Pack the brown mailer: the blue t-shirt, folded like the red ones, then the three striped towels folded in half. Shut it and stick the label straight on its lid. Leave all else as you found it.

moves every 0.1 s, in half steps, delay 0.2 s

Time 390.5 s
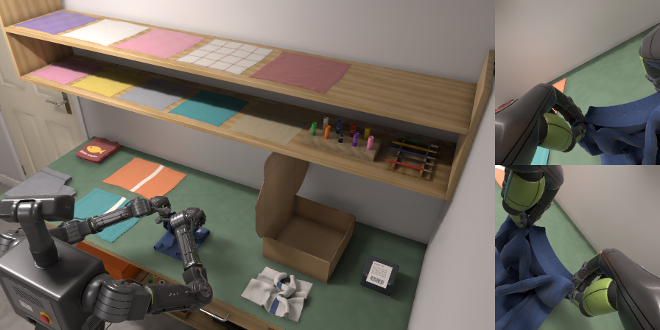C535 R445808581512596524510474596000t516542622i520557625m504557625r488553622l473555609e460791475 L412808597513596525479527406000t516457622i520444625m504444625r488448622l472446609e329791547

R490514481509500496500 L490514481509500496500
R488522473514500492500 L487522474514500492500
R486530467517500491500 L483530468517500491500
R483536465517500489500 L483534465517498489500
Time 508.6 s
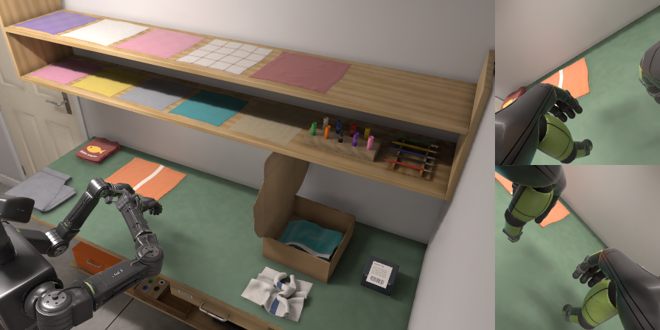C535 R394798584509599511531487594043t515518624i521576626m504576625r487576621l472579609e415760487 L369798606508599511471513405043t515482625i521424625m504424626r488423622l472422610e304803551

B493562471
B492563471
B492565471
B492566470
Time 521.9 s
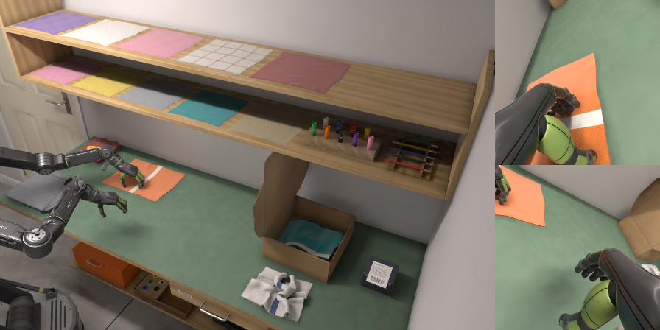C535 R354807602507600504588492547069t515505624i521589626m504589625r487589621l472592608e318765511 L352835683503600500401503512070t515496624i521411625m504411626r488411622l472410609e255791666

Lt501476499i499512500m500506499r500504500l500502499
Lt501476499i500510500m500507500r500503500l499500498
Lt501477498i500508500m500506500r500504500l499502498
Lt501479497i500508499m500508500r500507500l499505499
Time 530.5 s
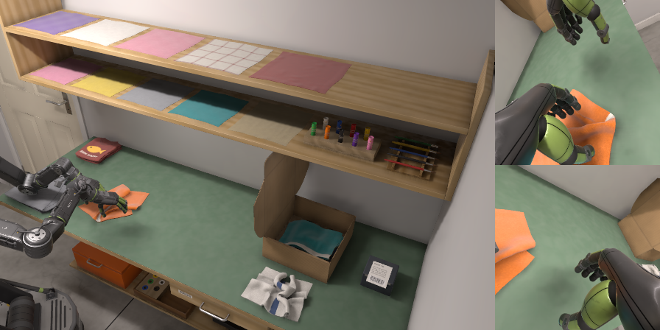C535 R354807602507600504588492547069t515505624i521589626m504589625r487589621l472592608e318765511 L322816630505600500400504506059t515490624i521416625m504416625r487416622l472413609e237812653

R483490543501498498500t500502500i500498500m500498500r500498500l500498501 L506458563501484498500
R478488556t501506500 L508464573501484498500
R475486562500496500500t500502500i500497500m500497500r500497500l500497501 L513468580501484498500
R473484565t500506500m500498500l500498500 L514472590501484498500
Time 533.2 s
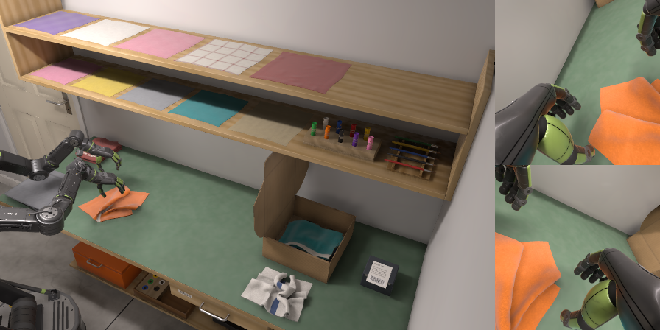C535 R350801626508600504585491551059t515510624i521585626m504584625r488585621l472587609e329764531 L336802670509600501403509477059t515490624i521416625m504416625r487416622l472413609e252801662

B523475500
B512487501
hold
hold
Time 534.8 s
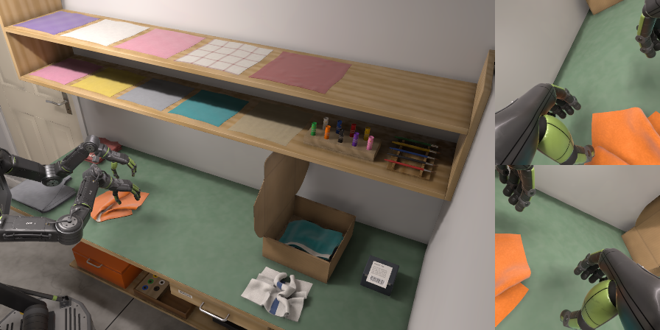C535 R365803619507600504586491550059t515510624i521585626m504584625r488585621l472587609e341765527 L354804662508600501402508480059t515490624i521416625m504416625r487416622l472414609e265801656

R464542532498510503500t500501500r500498500l500499500 L524548515501524503500r500502500l500501500
R467548530498510503500t500505500i500496500m500497500r500499500l500499500 L524552514501524503500t500495500i500503500m500502500
R470550525498508503500t500499500i500498500m500499500r500499500l500499500 L522552510499524502500t500499500i500501500m501500500l500501500
R474552518499508502500 L516552504499522502500t500495500i500503500m500501500
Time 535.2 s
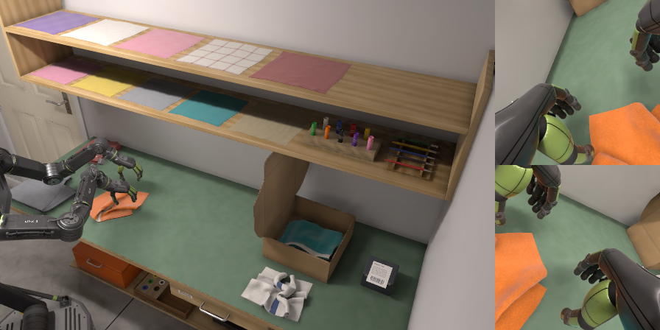C535 R358812626505600503589494545055t515513625i521583626m504583626r488583621l472585609e336770536 L359813666505600500400505496057t515489624i521417625m504417625r487417622l472415609e266799657

R478554515499508502500e478522527 L511552504502518501500t500501500i500499500m500501500
R483552511499506502500e481520522 L508550502502514501500m500501500
R487546507500504500500e482520515 L504544500500510500500i500499500
R492534502502504501500e487516511 L501530498
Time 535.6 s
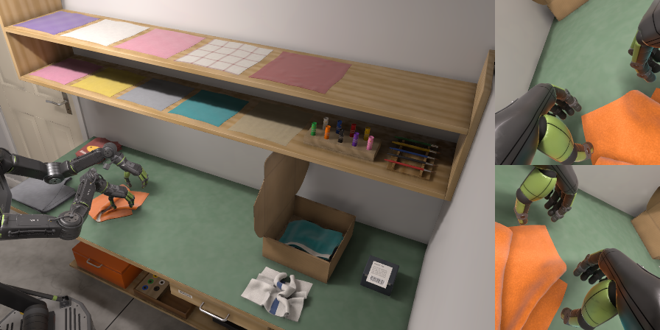C535 R353824631503600501592497540054t515512624i521581626m504582626r488583622l472584609e332775542 L363825668503600500401503512053t515486624i521419625m504418625r487418622l472415609e267798656

R494520499 L499516497500502500500
R497508498 L499506497
hold
hold
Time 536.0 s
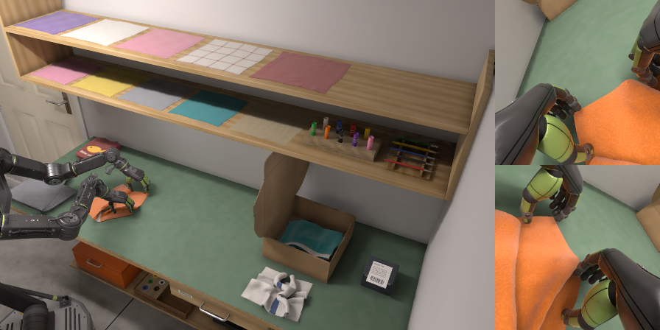C535 R351831632502600501593498537054t515512624i521581626m504582626r488583622l472584609e330777543 L363832668502600499401502515055t515488624i521418625m504418625r487418622l472415609e267799655

hold
hold
hold
R500496496
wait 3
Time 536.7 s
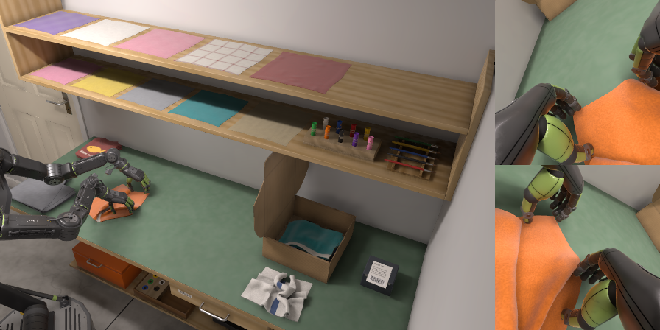C535 R352831631502600501593498538054t515512624i521581626m504582626r488583622l472584609e330777543 L364832668502600499401503515055t515488624i521418625m504418625r487418622l472415609e267799655

R497502496 L497502496
R497506496 L497506496
R498514495 L499512497
R498518495 L499516497
R498516495 L499514497
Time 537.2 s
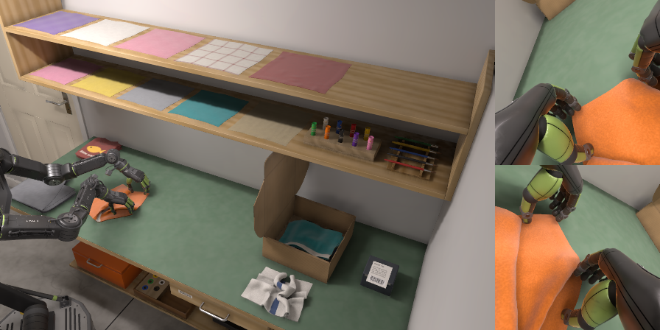C535 R352833631502600501593497538054t515512624i521581626m504582626r488583622l472584609e330778543 L363834668502600499401502515055t515488624i521418625m504418625r487418622l472415609e267799655

R499508497 L499508497
R499508497i500501500
Ri500500499r500495500l500495500 Lr500504500l500504500
Rt500508499i500496499m500498499r500493500l500494500 Lt501492500i500504500m500502500r500506500l500506500
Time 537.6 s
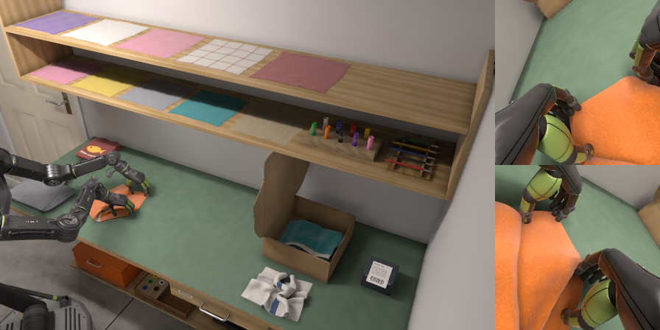C535 R352834631502600502593497538054t515512624i521581626m504582625r488583622l472584609e329779543 L363835668503600499401503515055t514488624i521418625m504418625r487418622l472415609e267800655

Rt501516498i500492499m500495499 L498504499t501484498i500508499m500504499
Rt501522497i500489499m500494499 Lt502478497i500511499m500506499
R500506496t502521497i500490499m500494499r500498500l500498500 L499504497501500498500t502479496i500510499m500507499r500503500l500503500
R502504497499500497500t502520496i500491499m500494499r500497500l500496500 Lt502483496i500508499m500507499r500505500l500505500
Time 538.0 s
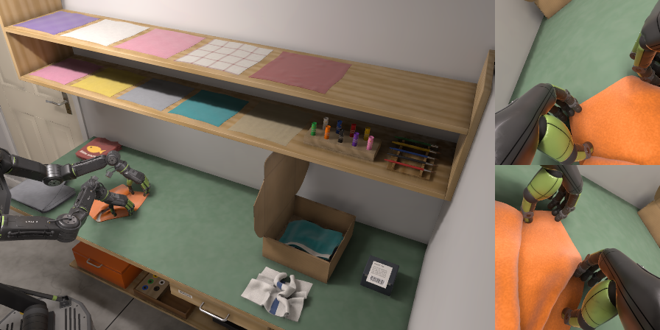C535 R351835631502600501593498538045t514517624i521576625m504578625r488576622l472579609e329779543 L363836668502600499401502515041t515479624i521425625m504421625r487423622l472421609e267800655

Rt502515497i500492499m500493500r500494500l500494500 Lt501488497i500508499m500508499r500507500l500507500
Rt501511498i500491499m500493500r500494500l500494500 Li500507499m500507500r500506500l500506500
Rt500507499i500492499m500494500r500494500l500495500 Lt500495499i500507499m500507499r500505500l500505500
Rt500506499i499492499m500494499r500495500l500495500 Lt500496500i500506500m500506500r500504500l500504500
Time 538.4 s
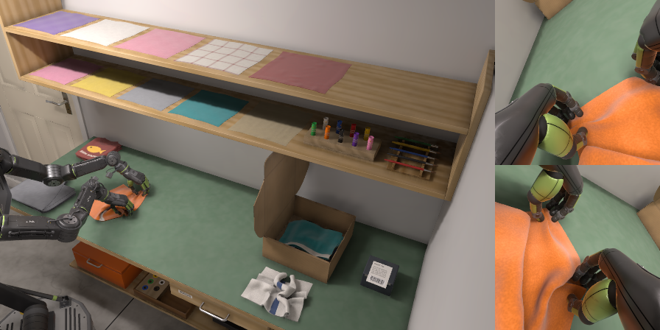C535 R352835631503600501593497538019t517536621i521569624m504572624r488571622l472573609e329779543 L364836668503600500401503515016t517462620i521433624m504428624r487430622l472428609e267800654

Rt500505499i499492499m500495500r500495500l500495500 L496500500500500500500t500495499i500506499m500506499r500504500l500504500
R496502495500500500500t500505499i500492499m500495500r500496500l500495500 Lt500495499m500505500r500504500l501504500
Rt500505499i500493499m500495500r500496500l500496500 L496500500t500494499i500506499m500505500r500504500l501504500
Rt500505498i500493498m500495499r500497500l500496500
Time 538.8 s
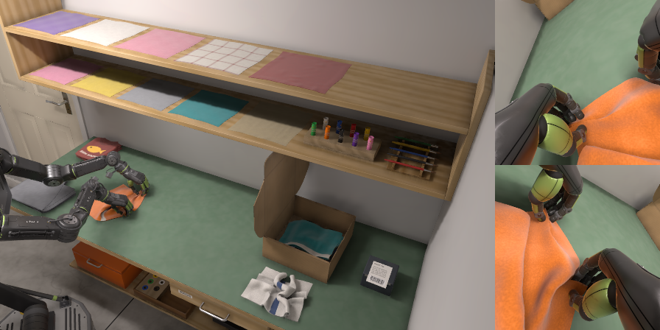C535 R352835631504600501593496538009t516541620i521563624m504566624r488565622l472567609e329779543 L364836668504600500401504516010t517460620i521437624m504434624r487435622l472433609e267800655

Rt500506498i500492498m500495499r500496500l500497500 Lt500493498i499506499m500505499r500503500l500503500
Rl500497500 Lt500492498i499507499m500505499r500503500l500503500
Rm500496499 Li499507498m500505499r500503500
Ri499492498r500499500 Lt500493498l500502500
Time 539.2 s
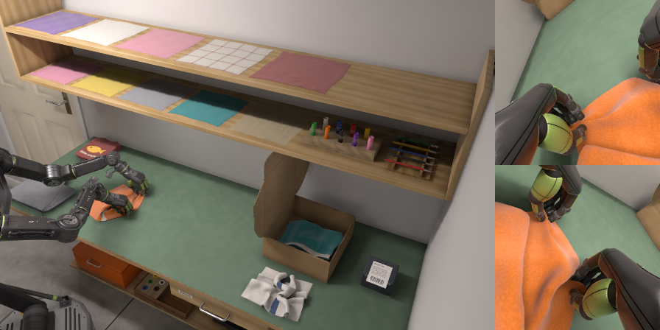C535 R352835631504600502593496538005t516542620i521562624m504563624r488560622l472563609e329779543 L364836668504600500401504516007t517459621i521438624m504436624r487439622l473437609e267800655

Rt500504499r500499500l500499500 Lt500496499i500505499r500502500l500502500
Lt500497499r500502500l500502500
Rt500507498i500491498m500497500r500499500l500499500 Lt500493497i500507498m500504499
R496502495r500499500 L498502499t500491497i500508498m500504499l500501500
Ri500490497m500496499l500499500 Lt500490496i500509497m500504499r500501500l500501500
R495502497t501508497i500489497m500495499r500498500l500498500 Lt500489496m500504499
L497500498m500505499r500501500l500501500
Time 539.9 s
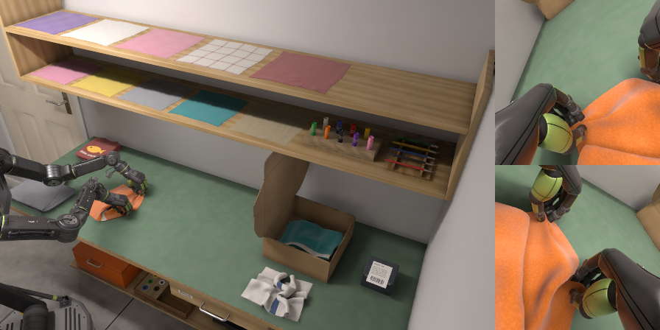C535 R352835631504600502593496538003t516543621i521562625m504561624r488558622l472560609e329779543 L364836668504600499401504515005t517459622i521440625m504439625r487442622l473441609e267800655

hold
Rt500509497i499489497r500499500l500499500 Lt500489496i499509497r500501500l500501500
R495502497m500496499r500499500 Lt500488496
Rl500499500 Lr500501500
Rt501510496i499488496m500495498r500498500l500499500 Li500510497m501505498
Rl500498500 Lr500501500l500501500
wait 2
R497498494499502502500 L498496499t500488495
R499492490499504502500 L499490497500502500500
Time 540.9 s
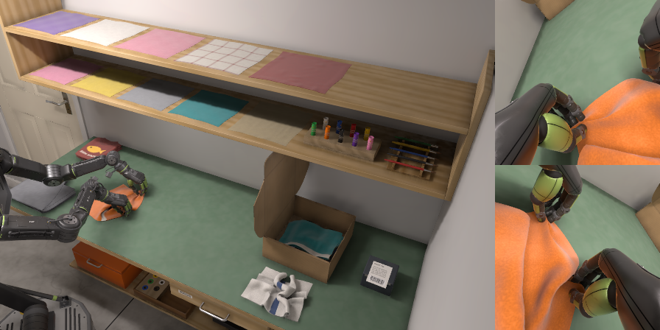C535 R352835631504600502593496538003t516543621i520561625m504560625r488554622l472556609e329779543 L364835668504600500401504515004t517459622i521440625m504440625r487444622l472443609e267800655

R500482484500508500500 L503480495500504500500m500505498
R503470479500510500500t501511496 L507468492500504500500i499510497r500501500
R504462472501512498500 L509460489501504498500
R504458468501514498500m501495499 L510458487499506497500l500501500
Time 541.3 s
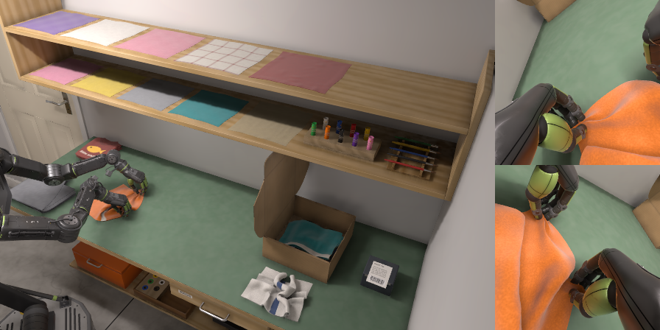C535 R352831628503600501594496533002t516543622i520560625m504559625r488554622l472556609e330779541 L364832668503600499402503517003t517459622i521440625m504441625r487445622l472443609e268799655

R503458470500514496500i500489497 L511456488499504497500t500487495i500511496
R503458470500514496500r500499500e515478490 L511456488500504496500
R503458470500514496500t501512495l500499500e513480489 L511458488498504495500m500505498
R503458470500514496500i500488496m500494498e511486488 L514456487498504495500
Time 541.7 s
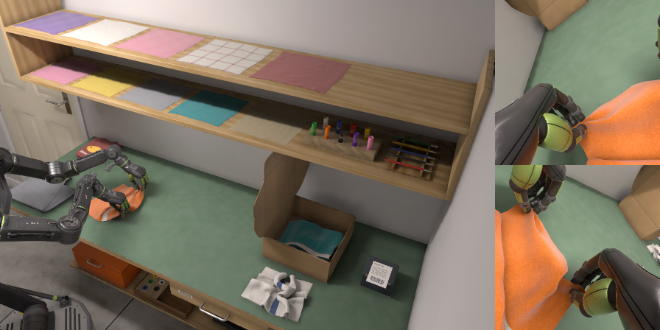C535 R353823622506600502597494523001t516542622i521559625m504559625r488554622l472556609e333776538 L367823665506600499402506521003t517459622i521440625m504441625r487445622l472444609e271796656

R501458469500512496500t501513495r500499500 L515456485498502495500
R501458469500512496500 L515458485498502495500
R504458468501514494500r500499500l500499500 L515458485498504495500
R503460470501514494500t501514495 L515460485500504496500
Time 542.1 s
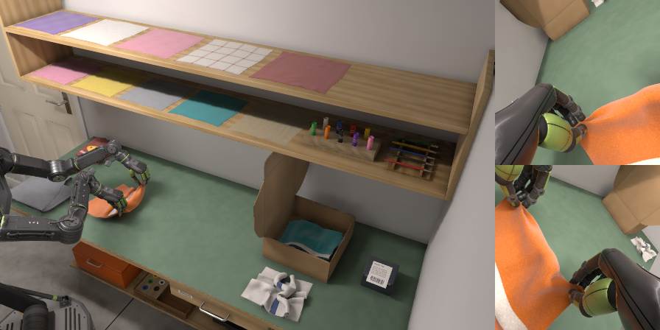C535 R354814616510600501599490513001t516542622i522558626m504558626r488553622l472555609e336773534 L371814663510599497403510523003t517458622i521440625m504441625r487445622l472444609e274794656

R502462471500512496500 L517464486500504496500
R502468476499510497500r500499500 L514470487
R501478482499508497500i498487495m500494497l501499500 L509478491499502497500r500501500
R500486488 L506484494
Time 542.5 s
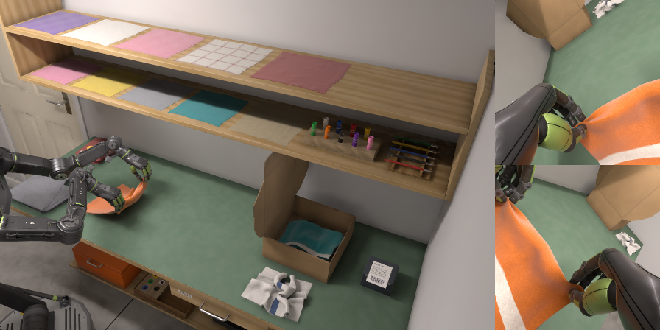C535 R355807610513599501599487504001t516543623i522559626m504558626r488552622l472554609e337771532 L374807660512599497404513525003t517458622i521440625m504441625r487445622l472444609e278790655

R498490495t501514494
hold
R497498496 L497498496
hold
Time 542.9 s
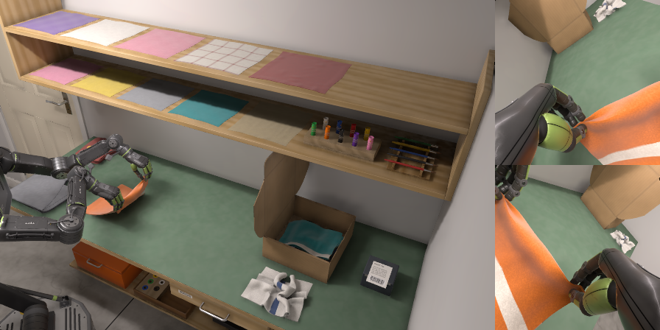C535 R355805609514599500599486502001t516543622i521559626m504558625r488552622l473553609e338770532 L375806660513599496404514526003t517458622i521440625m504441625r487446622l472444609e278789655

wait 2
B504495500
B513487500
B522477500
B530468500
